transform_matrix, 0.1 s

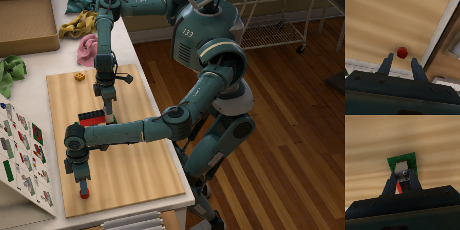R 427 79 897, 0 -1 -100, -7 100 -1, 31. L 566 403 869, 0 1 -100, -4 100 1, 47. Base. Camera 584 1429 2035, -22 -72 -66, -96 27 3
right matrix: -0.998 -0.068 0.002 0.427 -0.068 0.998 -0.011 0.079 -0.002 -0.011 -1.000 0.897; gripper: 0.031
left matrix: -0.999 -0.042 -0.001 0.566 -0.042 0.999 0.012 0.403 0.001 0.012 -1.000 0.869; gripper: 0.047
base: 0.000 0.000 0.000

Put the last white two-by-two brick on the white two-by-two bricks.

right matrix: -0.998 -0.068 -0.006 0.427 -0.068 0.998 -0.007 0.079 0.006 -0.007 -1.000 0.894; gripper: 0.044
left matrix: -0.999 -0.042 -0.004 0.568 -0.042 0.999 0.011 0.404 0.003 0.012 -1.000 0.867
